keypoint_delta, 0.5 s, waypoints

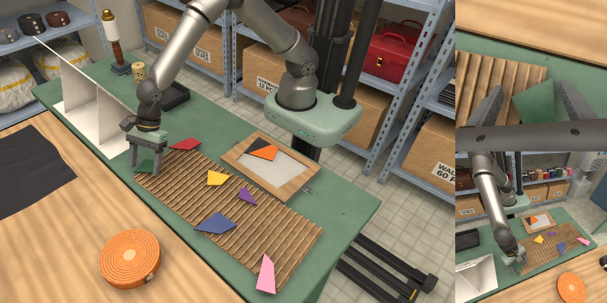R -258 688 640, -18 90 -41, -91 1 41, 72. Base. Camera 1481, -1 70 71, 100 2 0

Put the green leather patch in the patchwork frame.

R500502500481500508517500491 B500500500
